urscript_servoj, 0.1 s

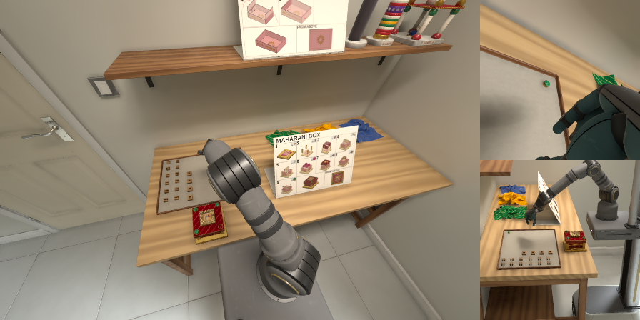R joints -43 36 -30 98 -26 33 80, 552 87 103, -1 0 -100, 78 -63 -1, 19, tips 12 18 104, 13 61 106, 5 37 63. Torso joints 545. Base. Camera 16 142 715, 65 -15 -75, -23 -97 0
servoj([-0.7501, 0.6334, -0.5167, 1.7066, -0.4612, 0.5827, 1.4046])
rq_move(196)
set_thumb([0.012, 0.018, 0.104])
set_index([0.013, 0.061, 0.106])
set_middle([0.005, 0.037, 0.063])
set_torso([0.545])
set_base([0.000, 0.000, 0.0000])

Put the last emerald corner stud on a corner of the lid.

servoj([-0.4940, 0.7822, -0.3894, 1.5054, -0.4168, 0.4670, 1.1507])
rq_move(197)
set_thumb([0.013, 0.018, 0.105])
set_index([0.012, 0.061, 0.106])
